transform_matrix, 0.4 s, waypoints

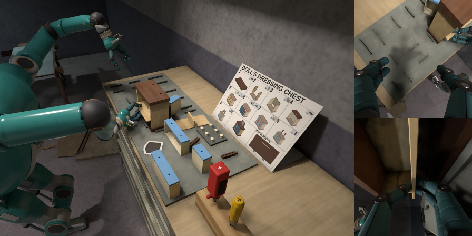R 565 113 74, 71 70 -4, -2 -4 -100, 0, tips 0 -8 145, 12 9 146, -12 9 146. L 517 357 212, 37 -22 -90, -50 -87 1, 101, tips 0 60 146, 12 -58 147, -12 -58 147. Base. Camera 513 -813 689, 20 77 -60, 97 -26 0
right matrix: 0.700 -0.015 0.714 0.565 -0.714 -0.036 0.699 0.113 0.015 -0.999 -0.036 0.074; gripper: 0.000; thumb: 0.000 -0.008 0.145; index: 0.012 0.009 0.146; middle: -0.012 0.009 0.146
left matrix: 0.785 -0.498 0.368 0.517 -0.448 -0.867 -0.218 0.357 0.427 0.006 -0.904 0.212; gripper: 0.101; thumb: 0.000 0.060 0.146; index: 0.012 -0.058 0.147; middle: -0.012 -0.058 0.147
base: 0.000 0.000 0.000

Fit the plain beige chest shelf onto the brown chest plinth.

right matrix: 0.700 -0.017 0.714 0.574 -0.714 -0.037 0.699 0.116 0.015 -0.999 -0.038 0.073; thumb: 0.000 0.008 0.137; index: 0.012 -0.006 0.138; middle: -0.012 -0.004 0.139
left matrix: 0.785 -0.499 0.368 0.517 -0.449 -0.867 -0.218 0.357 0.428 0.006 -0.904 0.212
